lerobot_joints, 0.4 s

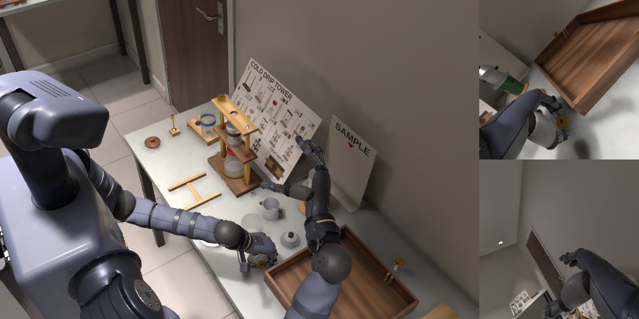R joints 28 31 -5 116 108 -51 28, 469 -98 570, -24 97 -5, 87 24 43, 96, tips 15 -12 123, 21 106 124, 4 106 125, -13 107 122, -28 104 102. L joints 17 6 -48 82 -7 -59 41, 497 -9 17, 0 0 -100, -98 21 0, 22, tips 15 -26 124, 24 -64 125, 6 -63 125, -10 -40 65, -21 -39 59. Torso joints 830. Base. Camera 70 -591 1251, 35 59 -73, 86 -51 0
{"right_j1.pos": 28.0, "right_j2.pos": 31.0, "right_j3.pos": -4.9, "right_j4.pos": 116.4, "right_j5.pos": 108.3, "right_j6.pos": -50.5, "right_j7.pos": 28.2, "right_grip.pos": 100, "right_thumb_x.pos": 14.9, "right_thumb_y.pos": -12.0, "right_thumb_z.pos": 123.1, "right_index_x.pos": 21.1, "right_index_y.pos": 105.6, "right_index_z.pos": 124.2, "right_middle_x.pos": 3.9, "right_middle_y.pos": 106.3, "right_middle_z.pos": 125.3, "right_ring_x.pos": -12.5, "right_ring_y.pos": 106.7, "right_ring_z.pos": 121.6, "right_little_x.pos": -28.1, "right_little_y.pos": 104.4, "right_little_z.pos": 102.2, "left_j1.pos": 16.7, "left_j2.pos": 6.2, "left_j3.pos": -48.1, "left_j4.pos": 81.7, "left_j5.pos": -6.9, "left_j6.pos": -58.5, "left_j7.pos": 40.5, "left_grip.pos": 23, "left_thumb_x.pos": 15.2, "left_thumb_y.pos": -25.9, "left_thumb_z.pos": 124.1, "left_index_x.pos": 23.7, "left_index_y.pos": -63.8, "left_index_z.pos": 125.0, "left_middle_x.pos": 6.5, "left_middle_y.pos": -62.8, "left_middle_z.pos": 125.2, "left_ring_x.pos": -9.7, "left_ring_y.pos": -40.1, "left_ring_z.pos": 65.5, "left_little_x.pos": -21.5, "left_little_y.pos": -39.0, "left_little_z.pos": 58.9, "t1.pos": 830.0, "forward.pos": 0.0, "left.pos": 0.0, "turn_left.pos": 0.0}

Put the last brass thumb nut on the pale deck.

{"right_j1.pos": 28.0, "right_j2.pos": 31.0, "right_j3.pos": -4.9, "right_j4.pos": 116.4, "right_j5.pos": 108.3, "right_j6.pos": -50.5, "right_j7.pos": 28.2, "right_grip.pos": 100, "right_thumb_x.pos": 14.9, "right_thumb_y.pos": -12.0, "right_thumb_z.pos": 123.1, "right_index_x.pos": 21.1, "right_index_y.pos": 105.6, "right_index_z.pos": 124.3, "right_middle_x.pos": 3.9, "right_middle_y.pos": 106.3, "right_middle_z.pos": 125.3, "right_ring_x.pos": -12.6, "right_ring_y.pos": 106.7, "right_ring_z.pos": 121.6, "right_little_x.pos": -28.1, "right_little_y.pos": 104.3, "right_little_z.pos": 102.2, "left_j1.pos": 16.7, "left_j2.pos": 6.3, "left_j3.pos": -48.0, "left_j4.pos": 82.8, "left_j5.pos": -6.6, "left_j6.pos": -59.6, "left_j7.pos": 40.2, "left_grip.pos": 7, "left_thumb_x.pos": 16.2, "left_thumb_y.pos": -35.9, "left_thumb_z.pos": 122.1, "left_index_x.pos": 22.8, "left_index_y.pos": -59.0, "left_index_z.pos": 124.5, "left_middle_x.pos": 6.1, "left_middle_y.pos": -57.2, "left_middle_z.pos": 123.4, "left_ring_x.pos": -9.5, "left_ring_y.pos": -40.0, "left_ring_z.pos": 60.2, "left_little_x.pos": -20.0, "left_little_y.pos": -40.1, "left_little_z.pos": 54.7, "t1.pos": 830.0, "forward.pos": 0.0, "left.pos": 0.0, "turn_left.pos": 0.0}
